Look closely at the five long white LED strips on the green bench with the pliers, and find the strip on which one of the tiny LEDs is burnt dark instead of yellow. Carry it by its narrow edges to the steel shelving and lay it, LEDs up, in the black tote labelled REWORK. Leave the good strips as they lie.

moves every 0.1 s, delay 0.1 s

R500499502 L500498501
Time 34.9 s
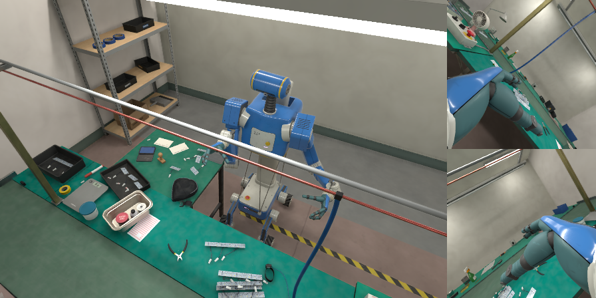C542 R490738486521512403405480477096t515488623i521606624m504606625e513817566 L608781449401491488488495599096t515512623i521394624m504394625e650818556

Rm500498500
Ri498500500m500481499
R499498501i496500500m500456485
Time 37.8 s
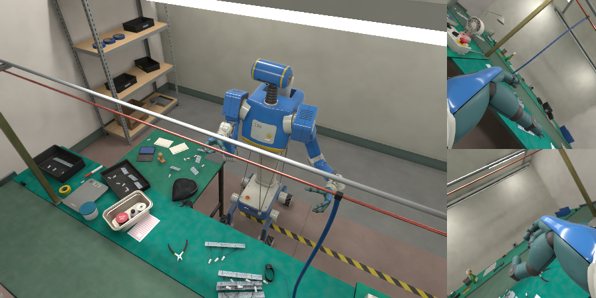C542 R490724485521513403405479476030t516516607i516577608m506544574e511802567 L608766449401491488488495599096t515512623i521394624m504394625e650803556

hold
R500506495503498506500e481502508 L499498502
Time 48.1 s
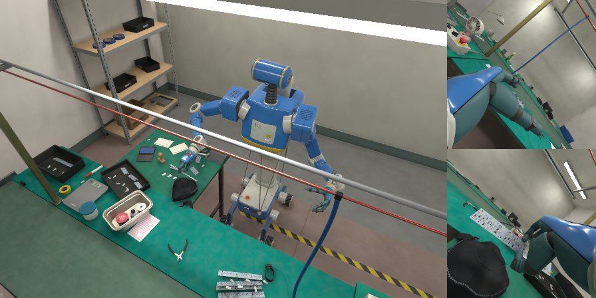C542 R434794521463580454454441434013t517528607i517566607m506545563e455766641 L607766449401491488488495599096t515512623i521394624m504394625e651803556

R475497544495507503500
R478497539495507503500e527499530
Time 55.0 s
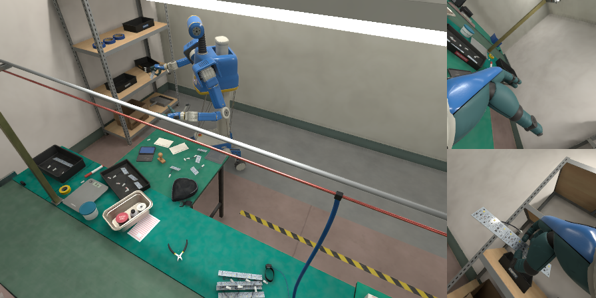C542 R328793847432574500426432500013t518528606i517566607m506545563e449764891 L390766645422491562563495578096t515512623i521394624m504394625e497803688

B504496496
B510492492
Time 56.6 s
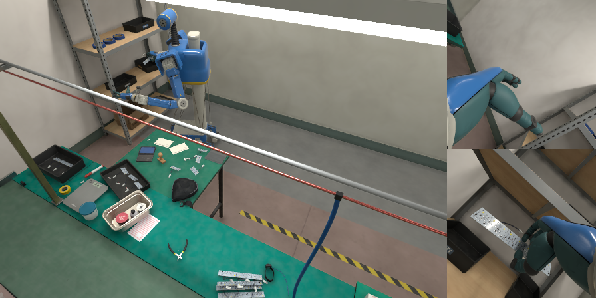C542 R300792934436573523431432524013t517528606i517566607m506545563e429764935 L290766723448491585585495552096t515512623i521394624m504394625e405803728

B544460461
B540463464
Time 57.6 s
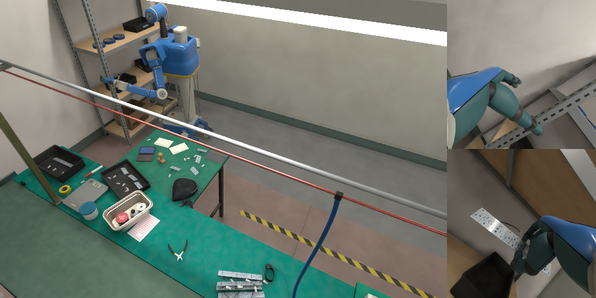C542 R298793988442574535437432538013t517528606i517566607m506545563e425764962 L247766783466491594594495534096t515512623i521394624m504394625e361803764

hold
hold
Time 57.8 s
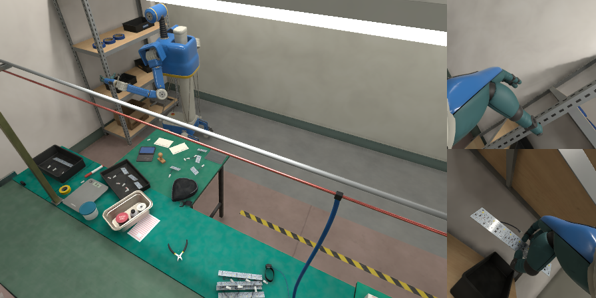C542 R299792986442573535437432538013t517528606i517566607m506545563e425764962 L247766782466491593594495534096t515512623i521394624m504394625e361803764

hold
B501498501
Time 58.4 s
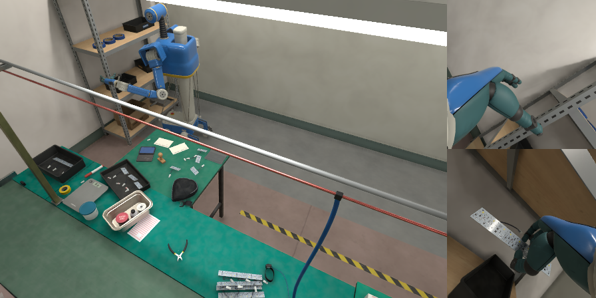C542 R293791987441573534436431535013t517528606i517566607m506545563e420764968 L247766781463490592593495536096t515512623i521394624m504394625e361803768

B522475522
B511487511
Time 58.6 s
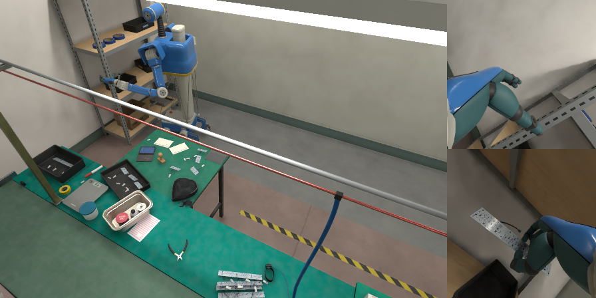C542 R282793993440573531435432533013t517528606i517566607m506545563e411764978 L245766785459491591591495540096t515512623i521394624m504394625e360803776

hold
hold
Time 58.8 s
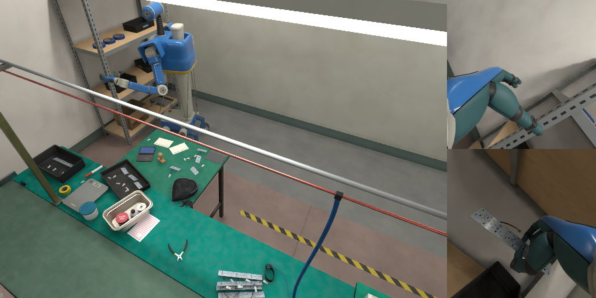C542 R277794998439574529434433533013t517528606i517566607m506545563e406764983 L244766790458492590591495542096t515512623i521394624m504394625e359803780

hold
hold
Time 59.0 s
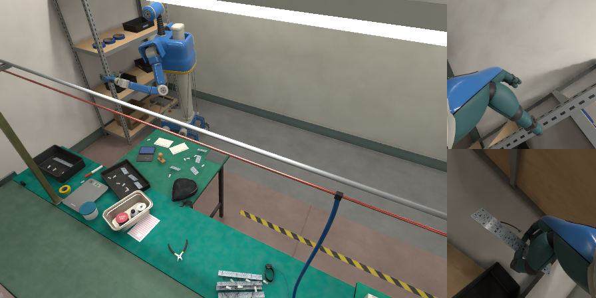C542 R278792995439573530434432532013t517528606i517566607m506545563e406764982 L245766786458491590591495542096t515512623i521394624m504394625e359803779

hold
hold
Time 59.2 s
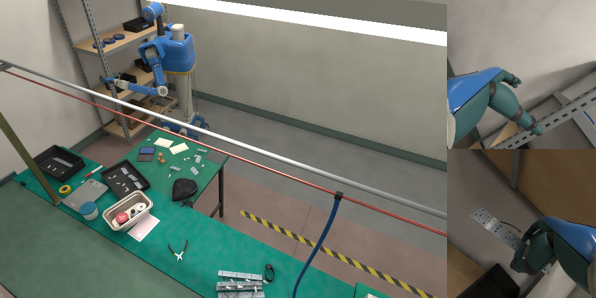C542 R278792995439573530434432532013t517528606i517566607m506545563e406764982 L244767786458490590591495542096t515512623i521394624m504394625e359803779

hold
hold
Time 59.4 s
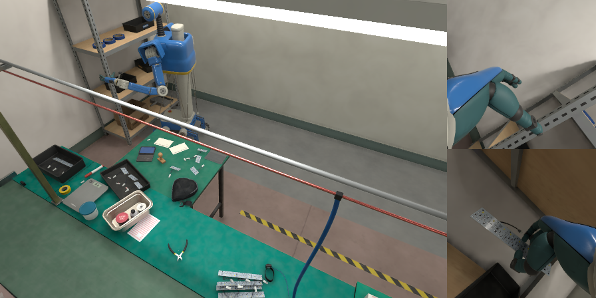C542 R278793996439573530434432532013t517528606i517566607m506545563e406764982 L245766787458491590591495542096t515512623i521394624m504394625e360803779

hold
hold
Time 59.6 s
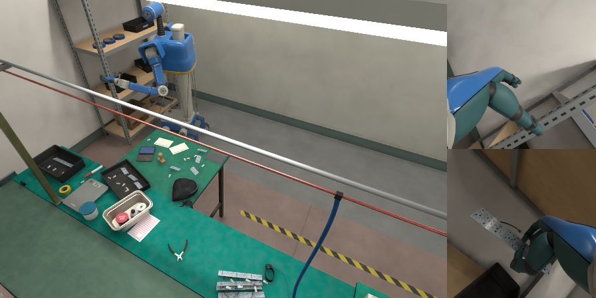C542 R278793996439573530434432532013t517528606i517566607m506545563e406764982 L245766787458491590591495542096t515512623i521394624m504394625e360803779

R500501499 L500502499
R501506500e500508500 L501506500e500508500
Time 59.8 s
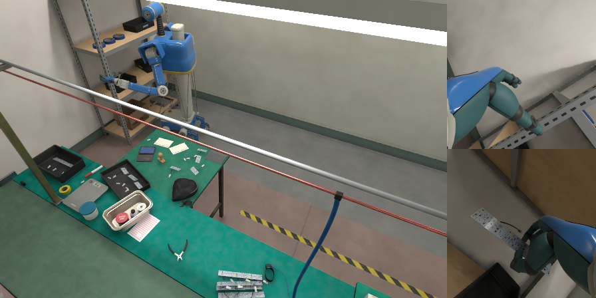C542 R278793996439573530434432532013t517528606i517566607m506545563e406764982 L245766787458491590591495542096t515512623i521394624m504394625e360803779

R501513500e500514501 L501513500e500515499
R501519500e500520500 L501519499e500521499
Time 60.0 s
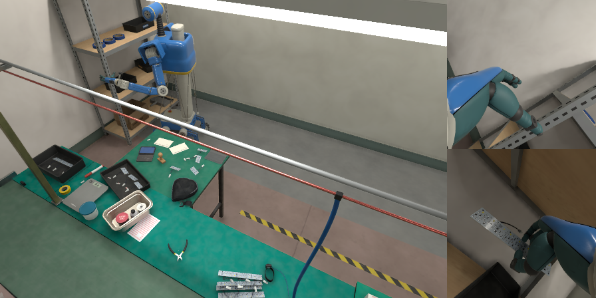C542 R278795996439573530434432532013t517528606i517566607m506545563e406767982 L245769787458491590591495542096t515512623i521394624m504394625e360806779

R500523499e500524498 L500523499e500522501
R500525499e500526498 L500525499e500523503
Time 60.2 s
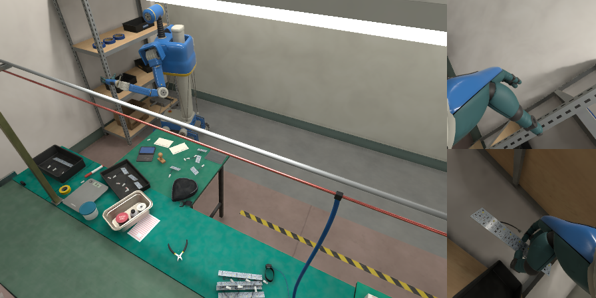C542 R278800996439573530434432532013t517528606i517566607m506545563e406772982 L245773787458491590591495542096t515512623i521394624m504394625e360811780

R500523500e500524498 L500524500e500522502
R501521500e500522499 L501522500e501521501
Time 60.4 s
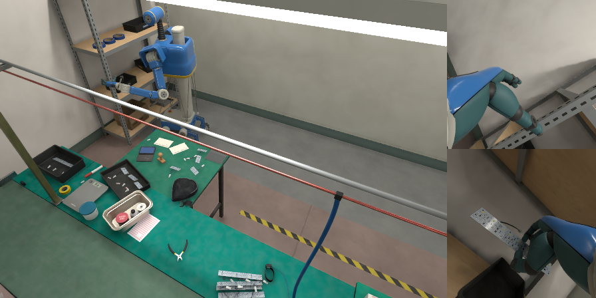C542 R278804996439573530434432532013t517528606i517566607m506545563e406775981 L245777787458491590591495542096t515512623i521394624m504394625e360813780

R501518499e500519501 L501519500e500520499
R501518499e500520501 L501518499e500521499
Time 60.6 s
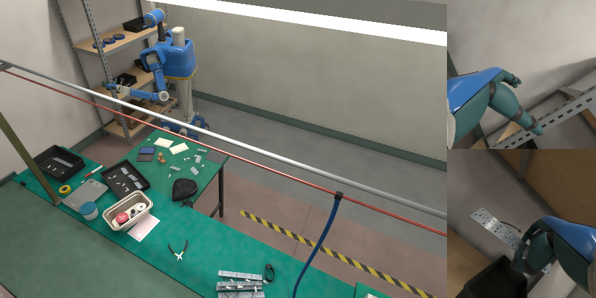C542 R278809996439573530434432532013t517528606i517566607m506545563e406780981 L245783787458491590591495542096t515512623i521394624m504394625e360818780

R500518500e500521501 L500519499e500521499
R500519500e500521500 L500520499e500521500
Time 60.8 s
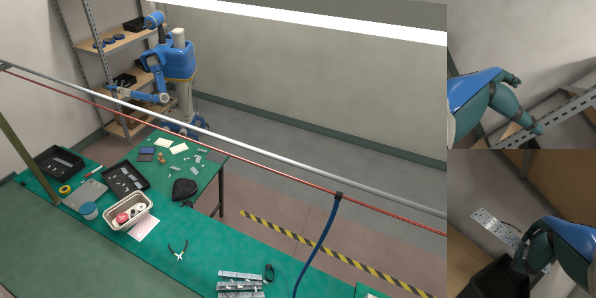C542 R278814996439573530434432532013t517528606i517566607m506545563e406787981 L245788787458491590591495542096t515512623i521394624m504394625e360825780

R500520500e500521500 L501521500e500521501
R501520499e500521500 L501520500e500521500
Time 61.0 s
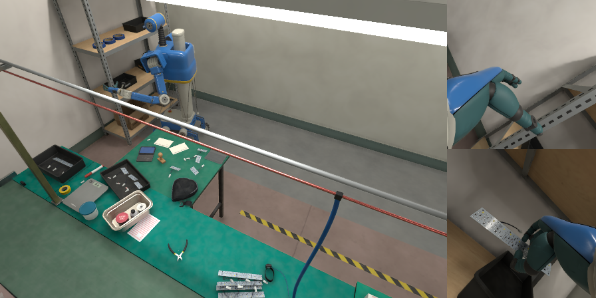C542 R278818996439573530434432532013t517528606i517566607m506545563e406789981 L245791787458491590591495542096t515512623i521394624m504394625e360827780

R501519499e500521500 L501519500e500521499
R501519499e500521500 L500520499e500521499
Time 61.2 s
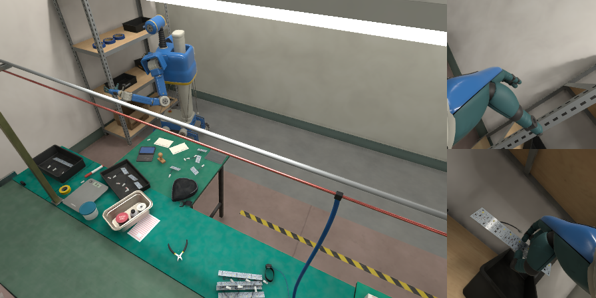C542 R278823996439573530434432532013t517528606i517566607m506545563e406794981 L245796787458491590591495542096t515512623i521394624m504394625e360831780

R500520500e500521500 L500520499e500521500
R500518500e500519502 L500517500e499520499
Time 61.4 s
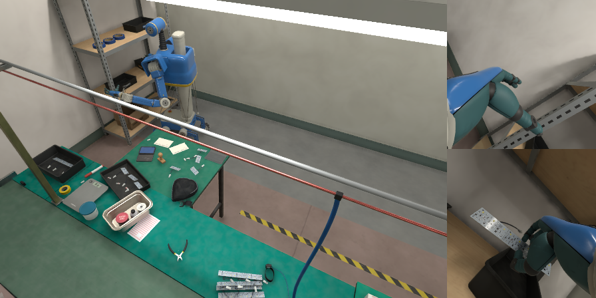C542 R278828996439573530434432532013t517528606i517566607m506545563e406800981 L245802787458491590591495542096t515512623i521394624m504394625e360838780

R500511500e500513504 L501511500e499518497
R501504500 L501505499e499511497
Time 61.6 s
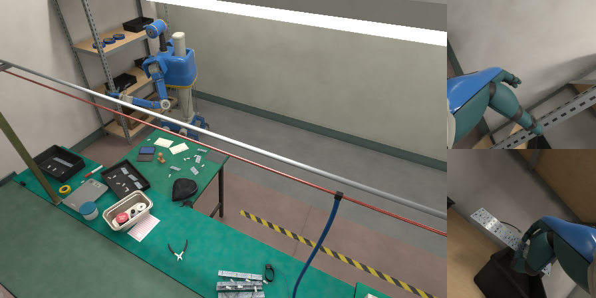C542 R278832996439573530434432532013t517528606i517566607m506545563e406803982 L245805787458491590591495542096t515512623i521394624m504394625e360842780

hold
R501499499
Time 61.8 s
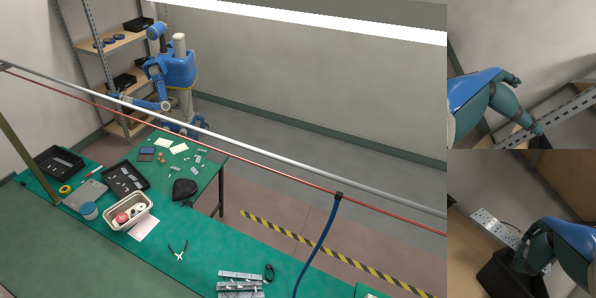C542 R278832996439573530434432532013t517528606i517566607m506545563e406804982 L245806787458491590591495542096t515512623i521394624m504394625e359843779

hold
hold
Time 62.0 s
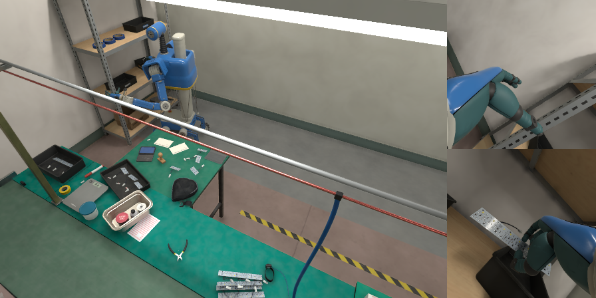C542 R278832996439573530434432532013t517528606i517566607m506545563e406804982 L245806787458491590591495542096t515512623i521394624m504394625e359843779

R498499507500497497500
R496498514499493494500
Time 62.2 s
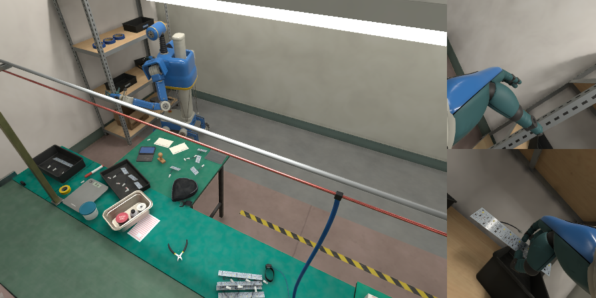C542 R278832997440574529433433531013t517528606i517566607m506545563e406802983 L245806787458491590591495542096t515512623i521394624m504394625e359843779

R493497521499490492500 L500500500
R492497524499488491500
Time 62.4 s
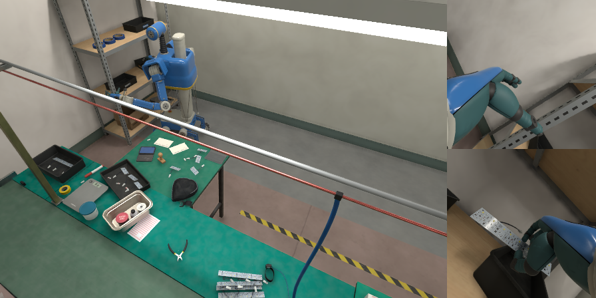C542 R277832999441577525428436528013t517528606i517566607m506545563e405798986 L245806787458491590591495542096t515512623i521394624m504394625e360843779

R491497528499487490500
R490496530498486488500
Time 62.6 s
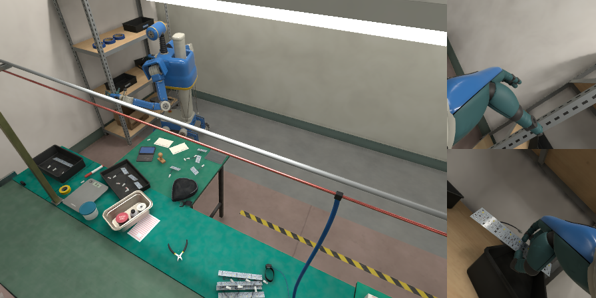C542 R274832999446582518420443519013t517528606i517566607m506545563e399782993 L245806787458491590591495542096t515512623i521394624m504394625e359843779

R490495531498485488500
R489495529499485488500
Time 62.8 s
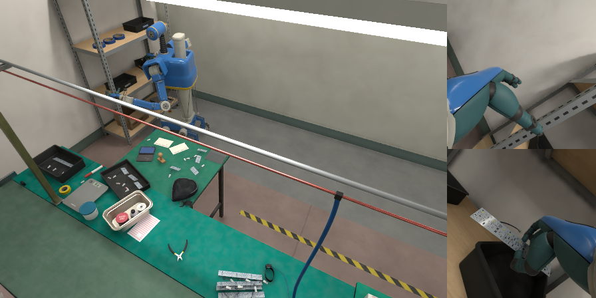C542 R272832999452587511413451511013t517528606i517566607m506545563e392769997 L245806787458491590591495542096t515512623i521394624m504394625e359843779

R491496524499488490500
R493496519499491492500
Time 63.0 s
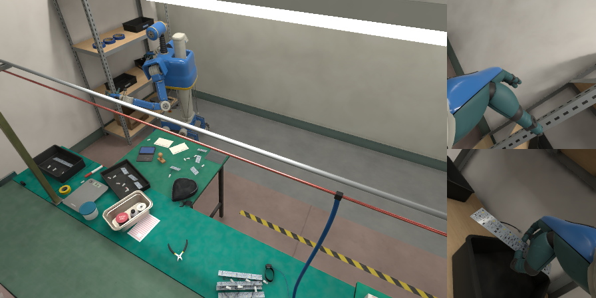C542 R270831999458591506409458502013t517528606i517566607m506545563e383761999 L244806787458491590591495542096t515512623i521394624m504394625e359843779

R494497517499492494500
R495496518500492494500e481497503
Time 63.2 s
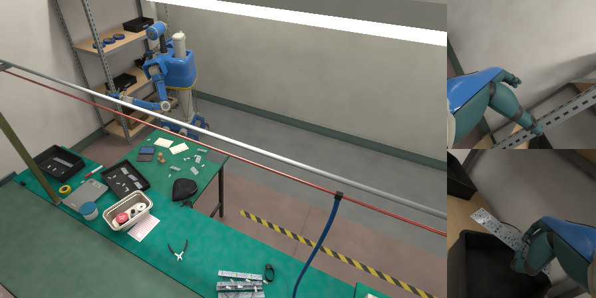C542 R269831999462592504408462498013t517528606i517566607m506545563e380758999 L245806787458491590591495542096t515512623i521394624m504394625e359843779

R495496518500491493500e483507504
R495497518499491492500e483516505
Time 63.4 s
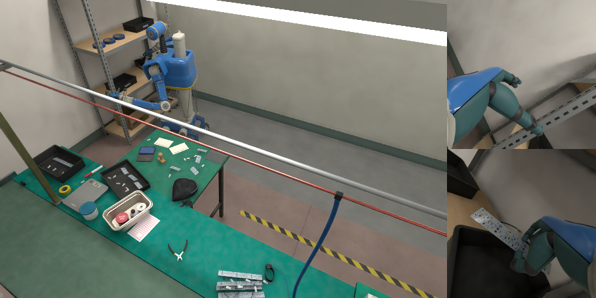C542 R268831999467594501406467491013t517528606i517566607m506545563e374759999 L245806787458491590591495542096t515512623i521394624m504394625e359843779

R493500518499491492500
R493513519500491491500
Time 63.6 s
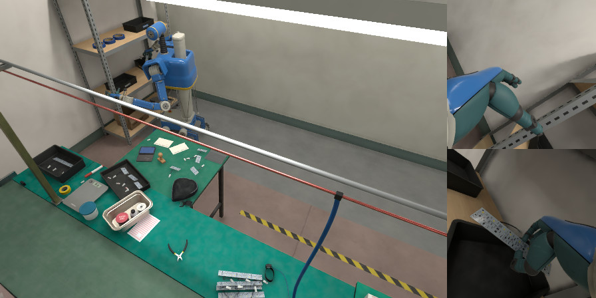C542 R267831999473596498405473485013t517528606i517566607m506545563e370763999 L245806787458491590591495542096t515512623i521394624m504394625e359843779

R493527518500491490500
R495541510500494491500
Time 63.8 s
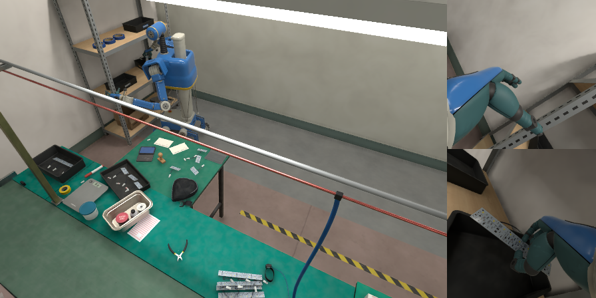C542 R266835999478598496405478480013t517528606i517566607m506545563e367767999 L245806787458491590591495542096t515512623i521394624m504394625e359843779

R497547502501498494500
R500543499502500496500
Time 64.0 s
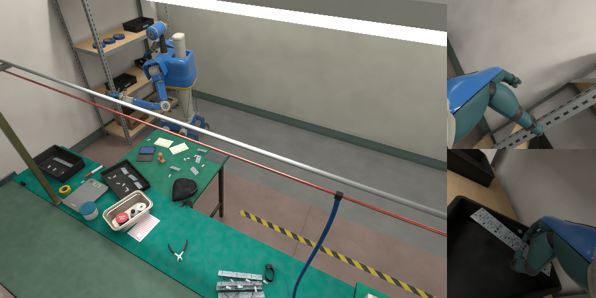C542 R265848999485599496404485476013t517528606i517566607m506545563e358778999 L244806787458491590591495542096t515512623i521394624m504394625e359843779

R501537499
R500529499501500499500
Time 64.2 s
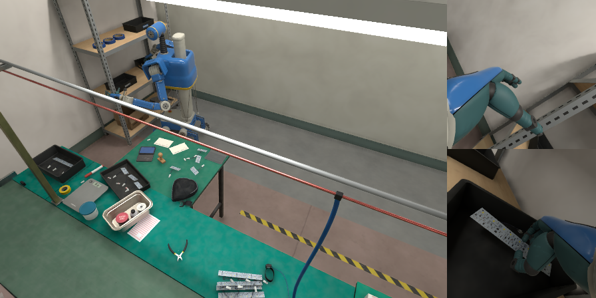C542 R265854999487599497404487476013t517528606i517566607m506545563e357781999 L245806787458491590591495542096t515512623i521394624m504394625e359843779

R500523499
R500514499 L501499499
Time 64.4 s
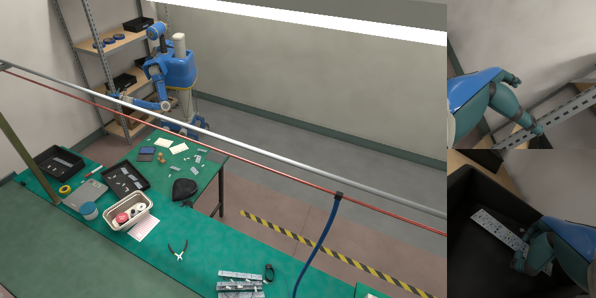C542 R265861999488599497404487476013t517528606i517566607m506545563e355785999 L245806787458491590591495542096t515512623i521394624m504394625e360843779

R501508499
hold
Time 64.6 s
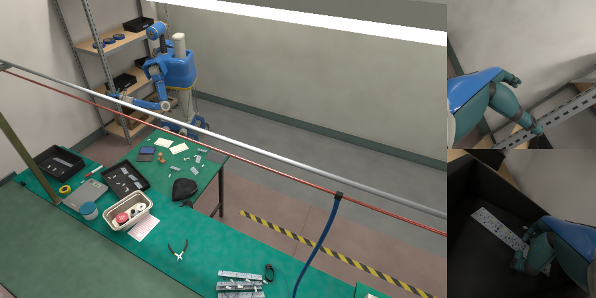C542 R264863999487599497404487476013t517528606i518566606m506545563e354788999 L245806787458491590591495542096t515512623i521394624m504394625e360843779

hold
R501502499500500499500
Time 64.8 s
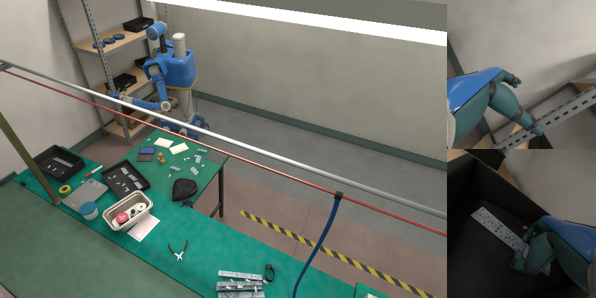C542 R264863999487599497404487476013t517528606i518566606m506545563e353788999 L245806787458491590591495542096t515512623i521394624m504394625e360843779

hold
hold
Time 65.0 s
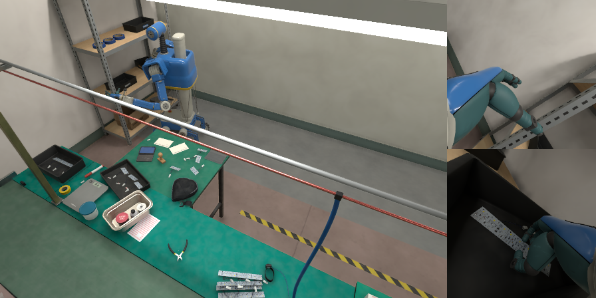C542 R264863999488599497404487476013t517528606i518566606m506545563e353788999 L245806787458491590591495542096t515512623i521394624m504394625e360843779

Rt501505498i501496499
Rt500501500i500499500
Rt500499500i500501500
Rt499496501i499503500
Rt499494501i499506501m500500501
R502501500t500491500i499508501m500499505
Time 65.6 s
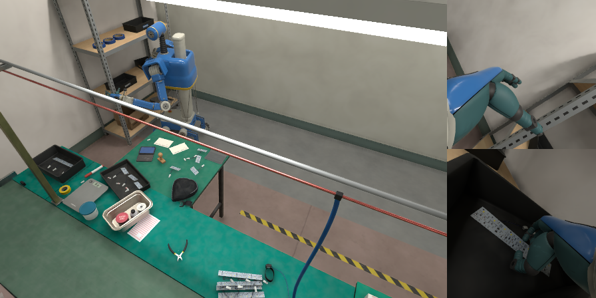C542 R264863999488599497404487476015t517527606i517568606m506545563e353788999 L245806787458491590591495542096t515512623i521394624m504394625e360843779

Rt500490501i499509502m500499506
Rt500492501i499507502m500500506
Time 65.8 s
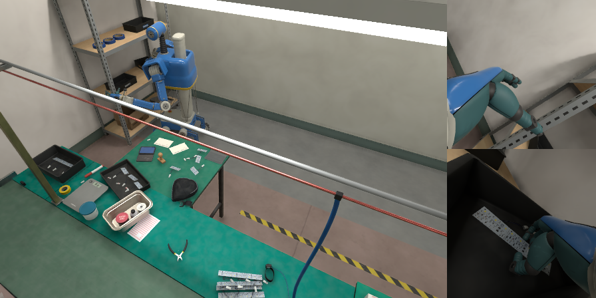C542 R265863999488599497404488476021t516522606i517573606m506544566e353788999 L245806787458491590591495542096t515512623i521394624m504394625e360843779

Rt500494501i499505502m500500506
Rt501495500i499500500m500500505
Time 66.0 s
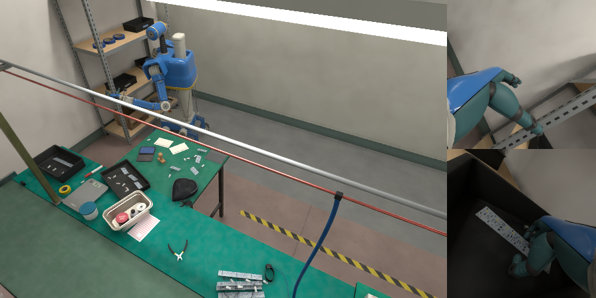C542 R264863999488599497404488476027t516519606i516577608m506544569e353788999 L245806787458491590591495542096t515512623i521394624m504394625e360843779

Ri500497499
Rt501497500m500500502
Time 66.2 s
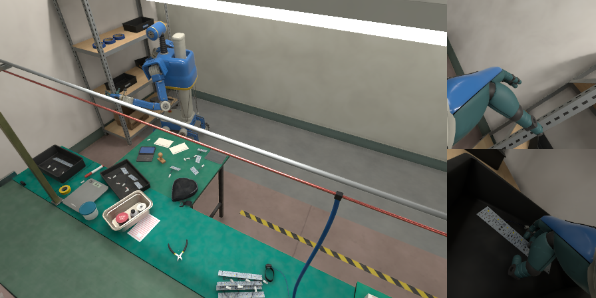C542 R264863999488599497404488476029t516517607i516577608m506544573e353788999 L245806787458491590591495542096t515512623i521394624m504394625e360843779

R501501499t501499500i500498500
R501497499t502499500
